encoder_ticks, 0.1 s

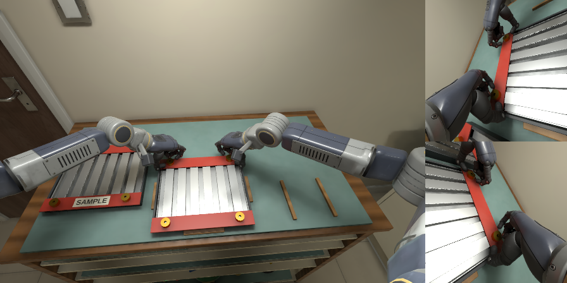R joints 41 76 -98 86 71 -45 9, 555 -101 896, 0 0 -100, 76 65 0, 27, tips 15 18 107, 17 76 108, 6 43 74, -10 41 64, -22 39 58. L joints 40 78 -99 79 92 -44 -21, 557 102 895, 0 0 -100, -56 83 0, 22, tips 17 -21 107, 17 -72 107, 7 -43 73, -10 -40 65, -22 -40 57. Torso joints 594. Base. Camera 115 -6 1456, 69 -5 -72, -8 -100 0
2517,2910,937,3028,2851,1539,2152,27,15,18,107,17,76,108,6,43,74,-10,41,64,-22,39,58,2504,2939,923,2952,3099,1552,1809,22,17,-21,107,17,-72,107,7,-43,73,-10,-40,65,-22,-40,57,594,0,0,2048

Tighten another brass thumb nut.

2517,2915,942,3031,2855,1533,2153,27,16,18,106,17,76,108,6,43,74,-10,41,65,-21,40,59,2506,2943,916,2962,3081,1561,1847,22,17,-21,107,17,-72,107,7,-44,73,-10,-40,65,-22,-40,58,594,0,0,2048
